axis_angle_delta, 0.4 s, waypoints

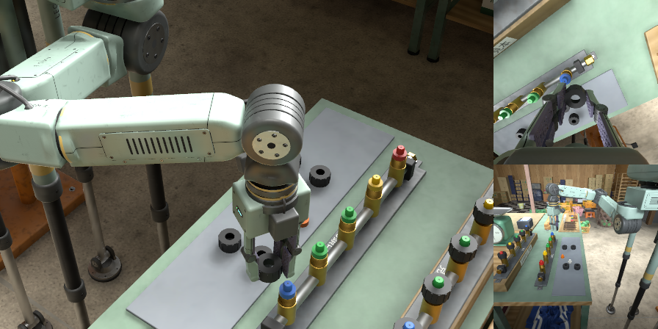R 644 -193 135, -1 0 -100, -51 -86 0, 33. Camera 985 -719 916, -42 59 -69, 82 58 0

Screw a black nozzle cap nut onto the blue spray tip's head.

position: 2.7 0.9 -0.7; rotation: 0.03 -0.03 1.00 14.9; gripper: 2.7
